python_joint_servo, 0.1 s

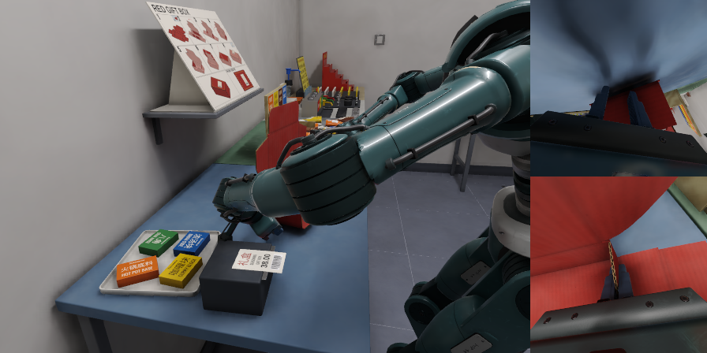R joints 67 32 -101 99 26 -62 86, 525 -98 19, 61 6 -79, 7 -100 -2, 3. L joints 60 58 -88 86 129 -49 58, 460 210 35, 6 -73 -68, 84 -33 42, 34. Torso joints 419. Base. Camera 67 802 453, 53 -76 -38, -83 -55 -4
right.servo_j([1.170, 0.552, -1.758, 1.731, 0.449, -1.087, 1.501])
right.gripper.move(0.003)
left.servo_j([1.051, 1.016, -1.542, 1.493, 2.253, -0.849, 1.018])
left.gripper.move(0.034)
torso.move(0.419)
base.move(0.000, 0.000, 0.000)

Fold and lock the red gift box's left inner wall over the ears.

right.servo_j([1.139, 0.536, -1.780, 1.705, 0.382, -1.080, 1.526])
right.gripper.move(0.000)
left.servo_j([0.911, 1.040, -1.393, 1.550, 2.270, -0.769, 0.518])
left.gripper.move(0.049)
torso.move(0.418)
